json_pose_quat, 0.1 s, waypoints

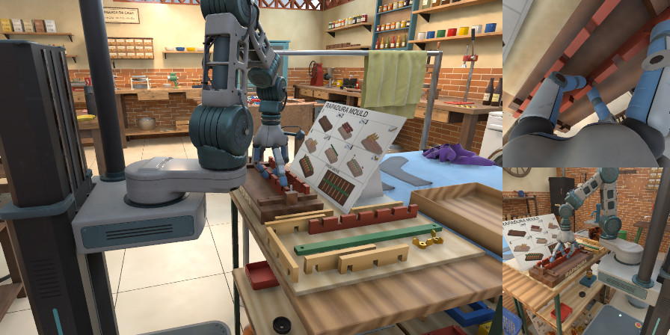R 394 149 864, 0 2 -100, -100 -4 0, 7, tips 0 -14 157, 120 0 141, 0 13 158, -120 0 141. Base. Camera 123 -736 1187, 22 92 -31, 97 -23 -1
{"arm": {"position": [0.394, 0.149, 0.864], "rotation": [0.005, -0.721, 0.693, 0.007], "gripper": 0.007, "thumb": [0.000, -0.014, 0.157], "index": [0.120, 0.000, 0.141], "middle": [0.000, 0.013, 0.158], "ring": [-0.120, 0.000, 0.141]}, "base": [0.000, 0.000, 0.000]}

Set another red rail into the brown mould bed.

{"arm": {"position": [0.393, 0.149, 0.864], "rotation": [0.007, -0.721, 0.693, 0.007], "gripper": 0.010, "thumb": [0.000, -0.016, 0.157], "index": [0.120, 0.000, 0.142], "middle": [0.000, 0.015, 0.157], "ring": [-0.119, 0.000, 0.142]}, "base": [0.000, 0.000, -0.001]}
